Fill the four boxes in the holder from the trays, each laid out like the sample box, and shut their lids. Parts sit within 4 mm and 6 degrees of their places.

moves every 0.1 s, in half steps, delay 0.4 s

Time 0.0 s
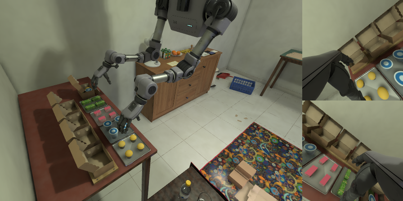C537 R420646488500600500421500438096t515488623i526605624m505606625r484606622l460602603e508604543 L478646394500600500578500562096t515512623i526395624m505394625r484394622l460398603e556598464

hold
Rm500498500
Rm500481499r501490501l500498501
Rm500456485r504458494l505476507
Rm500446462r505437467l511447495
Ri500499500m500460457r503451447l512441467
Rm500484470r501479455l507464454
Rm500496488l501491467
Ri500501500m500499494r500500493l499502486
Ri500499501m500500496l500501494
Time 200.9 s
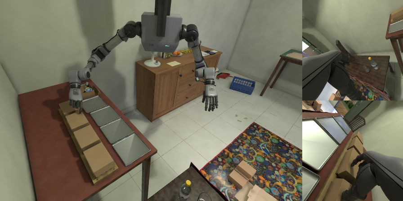C537 R382674454476595481551496414051t515502624i524591626m505543574r489540566l473538560e398619561 L600658455499598482506518598096t515512623i526395624m505394625r484394622l460398603e618641563

hold
hold
Rt501500500
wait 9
Rt500501499
hold
hold
hold
hold
hold
Rt500500501
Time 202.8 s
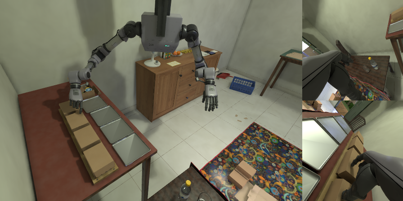C537 R382674454476595481551496414050t515502624i524591626m505543574r489540566l473538560e398619561 L600658455499598482506518598096t515512623i526395624m505394625r484394622l460398603e618641563

hold
Rt500499501
hold
hold
hold
Rt501500500
hold
hold
Rt501500499
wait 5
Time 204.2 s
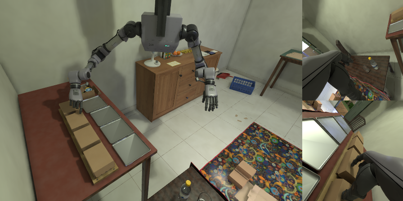C537 R382674454476595481551496414050t515502624i524591626m505543574r489540566l473538560e398619561 L600658455499598482506518598096t515512623i526395624m505394625r484394622l460398603e618641563

hold
Rt500500501
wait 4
R498480501
R498454501
R497426500
R499412498
R500416497
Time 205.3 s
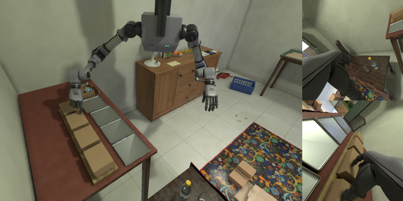C537 R382674454476595481551496414050t515502625i524591626m505543574r489540566l473538560e398619561 L600658455499598482506518598096t515512623i526395624m505394625r484394622l460398603e618641563

R499432498t500498500i500503500
R502452499t500494500i501506500
R500470500t500491499i501509500
R500488500t500490499i501508500
Rt500492498i501508499
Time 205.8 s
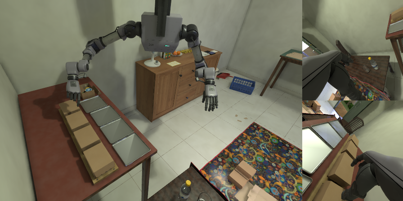C537 R382657454476595481551496414051t515502625i524591626m505543574r489540566l473538560e388601563 L600658455499598482506518598096t515512623i526395624m505394625r484394622l460398603e618641563

Rt500495499
hold
R500500500
hold
hold
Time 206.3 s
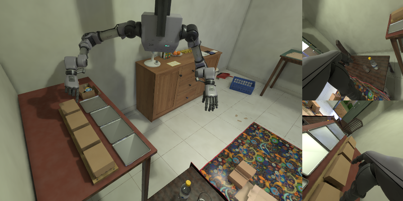C537 R382649454476595481551496414068t515490623i526603625m505543574r489540566l473538560e383590563 L600658455499598482506518598096t515512623i526395624m505394625r484394622l460398603e618641563

hold
hold
hold
hold
hold
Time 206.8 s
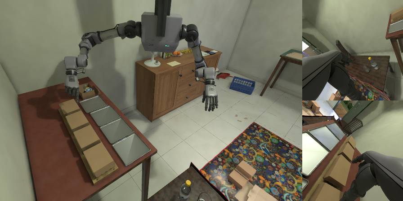C537 R382649454476595481551496414072t515488623i526605624m505543574r489540566l473538560e383590563 L600658455499598482506518598096t515512623i526395624m505394625r484394622l460398603e618641563

hold
hold
hold
hold
hold
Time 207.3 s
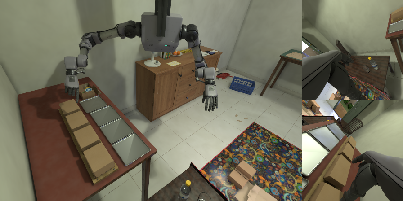C537 R382649454476595481551496414072t515488623i526605624m505543574r489540566l473538560e383590563 L600658455499598482506518598096t515512623i526395624m505394625r484394622l460398603e618641563

done
